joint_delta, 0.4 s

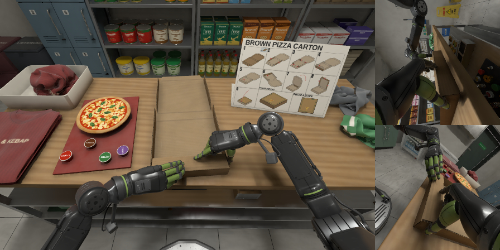R joints 24 26 -22 102 81 -86 -54, 401 -87 49, -5 26 -96, 0 97 26, 75, tips 14 -15 122, 15 106 124, 6 43 75, -10 40 66, -21 39 60. L joints -15 25 -14 131 59 -49 -97, 362 74 47, 77 -25 -58, 19 97 -17, 96, tips 14 14 122, 21 -103 125, 4 -106 125, -13 -107 121, -28 -105 102. Torso joints 430. Base. Head 0 49. Camera 99 0 577, 66 0 -75, 0 -100 0

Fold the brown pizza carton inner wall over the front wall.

R497500498501495502505484t505512503i499495501m500500500r500500500l500500500 L500498499499496501502492t501496501i498506501m500500500r501500500l499500500 B500500500 E501499
